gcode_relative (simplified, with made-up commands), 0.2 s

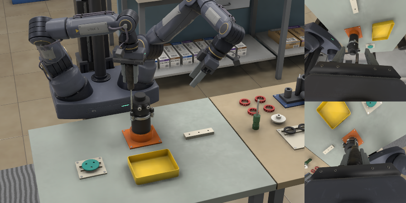R 432 27 282, 0 0 -100, -51 -86 0, 29. L 485 251 269, -20 -54 -82, 94 -34 0, 61. Base. Camera 1968 -352 1146, -82 24 -52, 30 95 -2

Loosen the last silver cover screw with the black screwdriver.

T1 G91 G1 X-0.1 Y-0.2 Z6.0 A0.0 B0.3 C6.3 S18.6
